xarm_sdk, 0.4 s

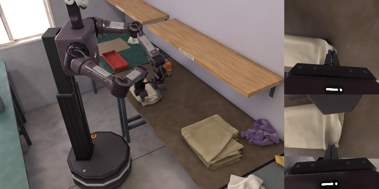R 406 -21 39, 5 21 -98, 50 -85 -16, 2. L 517 16 42, -6 0 -100, 49 -87 -3, 2. Base. Camera 551 -1492 1176, -8 80 -59, 100 5 -7
right.set_servo_cartesian([405.8, -20.6, 38.6, -170.8, -8.4, 29.4])
right.set_gripper_position(13)
left.set_servo_cartesian([516.5, 15.7, 42.5, -178.2, 3.0, 29.5])
left.set_gripper_position(14)
base.move(0.0, 0.0, 0.0)

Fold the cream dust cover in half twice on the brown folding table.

right.set_servo_cartesian([408.8, -19.7, 33.1, -157.4, -7.0, 29.5])
right.set_gripper_position(0)
left.set_servo_cartesian([518.6, 11.8, 37.2, -175.9, 3.0, 29.7])
left.set_gripper_position(0)
base.move(0.0, 0.1, 0.0)
